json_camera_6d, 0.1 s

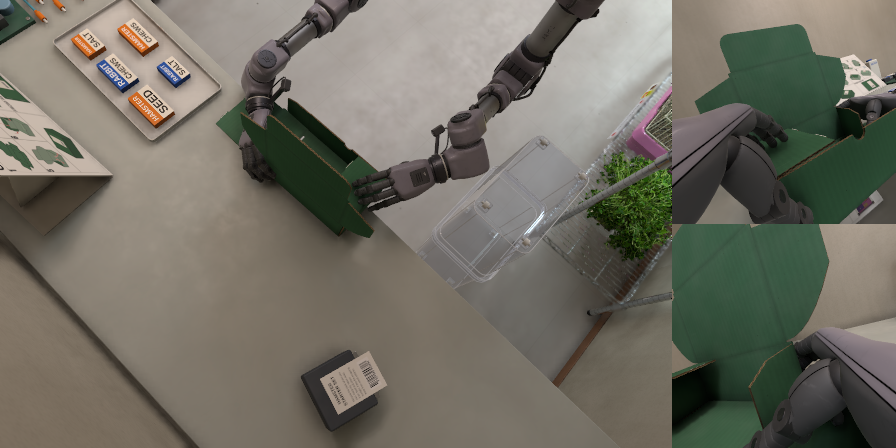R -134 -133 1166, 51 82 26, -55 54 -64, 81, tips 24 -16 122, 23 79 125, 5 80 125, -14 87 122, -25 30 74. L 80 -92 1137, -71 18 68, 63 -26 73, 83, tips 16 1 124, 25 -95 125, 5 -98 125, -16 -100 121, -38 -93 108. Base. Camera 1961, 13 -30 -95
{"right": {"position": [-0.134, -0.133, 1.166], "rotation": [0.667, -0.184, -0.722, -0.547, 0.537, -0.642], "gripper": 0.081, "thumb": [0.024, -0.016, 0.122], "index": [0.023, 0.079, 0.125], "middle": [0.005, 0.080, 0.125], "ring": [-0.014, 0.087, 0.122], "little": [-0.025, 0.030, 0.074]}, "left": {"position": [0.080, -0.092, 1.137], "rotation": [-0.311, -0.948, -0.071, 0.627, -0.260, 0.734], "gripper": 0.083, "thumb": [0.016, 0.001, 0.124], "index": [0.025, -0.095, 0.125], "middle": [0.005, -0.098, 0.125], "ring": [-0.016, -0.100, 0.121], "little": [-0.038, -0.093, 0.108]}, "base": [0.000, 0.000, 0.000]}

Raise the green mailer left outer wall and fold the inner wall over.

{"right": {"position": [-0.129, -0.134, 1.186], "rotation": [0.663, -0.203, -0.721, -0.545, 0.530, -0.650], "gripper": 0.082, "thumb": [0.013, -0.021, 0.120], "index": [0.022, 0.073, 0.125], "middle": [0.005, 0.080, 0.125], "ring": [-0.015, 0.088, 0.122], "little": [-0.025, 0.030, 0.075]}, "left": {"position": [0.083, -0.094, 1.150], "rotation": [-0.313, -0.945, -0.097, 0.649, -0.287, 0.704], "gripper": 0.089, "thumb": [0.015, 0.005, 0.124], "index": [0.025, -0.099, 0.125], "middle": [0.005, -0.101, 0.125], "ring": [-0.016, -0.099, 0.123], "little": [-0.039, -0.097, 0.106]}, "base": [0.000, 0.000, 0.000]}
